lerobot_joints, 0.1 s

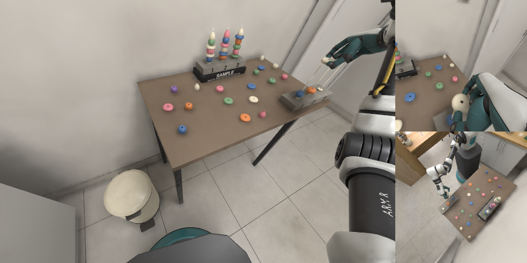R joints 77 55 75 45 -98 31, 583 -594 187, 27 33 -91, 78 -63 0, 21, tips 17 21 107, 17 71 107, 6 45 63, -10 42 56, -22 42 51. Torso joints 138. Base. Head -14 37. Camera 207 -26 409, 59 -19 -79, -24 -97 6
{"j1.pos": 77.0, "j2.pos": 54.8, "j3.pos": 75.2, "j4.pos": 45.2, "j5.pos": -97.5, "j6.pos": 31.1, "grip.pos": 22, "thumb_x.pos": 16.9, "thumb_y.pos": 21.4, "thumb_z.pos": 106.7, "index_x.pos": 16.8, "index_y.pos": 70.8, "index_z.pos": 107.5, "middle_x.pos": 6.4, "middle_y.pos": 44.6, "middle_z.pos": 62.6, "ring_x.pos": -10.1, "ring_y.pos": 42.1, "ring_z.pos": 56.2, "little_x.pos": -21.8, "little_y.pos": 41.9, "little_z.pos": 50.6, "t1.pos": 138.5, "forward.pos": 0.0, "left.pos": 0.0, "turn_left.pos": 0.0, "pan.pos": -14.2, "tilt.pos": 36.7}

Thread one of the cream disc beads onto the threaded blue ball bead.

{"j1.pos": 74.9, "j2.pos": 54.6, "j3.pos": 76.7, "j4.pos": 45.6, "j5.pos": -96.5, "j6.pos": 32.6, "grip.pos": 6, "thumb_x.pos": 17.3, "thumb_y.pos": 27.7, "thumb_z.pos": 105.2, "index_x.pos": 17.7, "index_y.pos": 64.6, "index_z.pos": 105.2, "middle_x.pos": 6.4, "middle_y.pos": 44.7, "middle_z.pos": 62.5, "ring_x.pos": -10.5, "ring_y.pos": 41.6, "ring_z.pos": 56.9, "little_x.pos": -21.4, "little_y.pos": 41.9, "little_z.pos": 50.6, "t1.pos": 138.5, "forward.pos": 0.1, "left.pos": 0.0, "turn_left.pos": 0.0, "pan.pos": -14.2, "tilt.pos": 36.7}
